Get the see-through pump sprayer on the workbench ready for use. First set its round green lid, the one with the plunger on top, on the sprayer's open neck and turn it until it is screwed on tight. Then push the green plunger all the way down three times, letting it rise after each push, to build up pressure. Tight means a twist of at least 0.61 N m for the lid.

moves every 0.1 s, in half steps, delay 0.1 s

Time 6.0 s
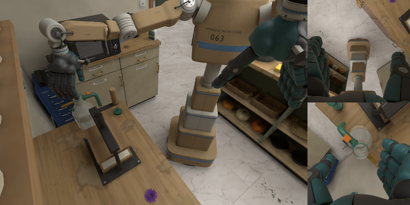C546 R406625404496600499484498401105t500430681i543562684m514562684r486562684l457562684e470575462 L573570339500600501402500520156t500597680i543407683m514407683r486407683l457407683e618525406

R506512501502508500500t500511500i500488500m500488500r500488500l500488500
R508514501502506502500t500512500i500495500m500495500r500495500l500495500
R509514506502504502500t500512500i500495500m500495500r500495500l500495500
R511514508500504500500t500501500i500499500m500499500r500499500l500499500
R513514508t500507500i500495500m500495500r500495500l500495500
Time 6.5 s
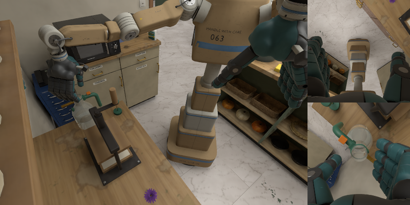C546 R405630403497600501478501403079t500445681i543550684m514550684r486550684l457550684e473572456 L573570339500600501402500520156t500597680i543407683m514407683r486407683l457407683e618524407

R513514508500500502500t500504500i500497500m500497500r500497500l500497500
R512514510
R514514511t500503500i500498500m500498500r500498500l500498500
R514512511t500510499i500495500m500495500r500495500l500495500
R514508511t500502500i500499500m500499500r500499500l500499500
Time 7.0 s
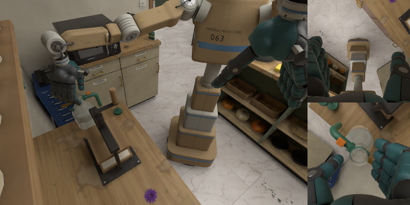C546 R405635402497600502477501403072t500449681i543546684m514546684r486546684l457546684e473573454 L573570339500600501402500520156t500597680i543407683m514407683r486407683l457407683e618524407

R514502511i500501500m500501500r500501500l500501500
R514500511
hold
hold
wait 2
R517494509t500503500i500497500m500497500r500497500l500497500
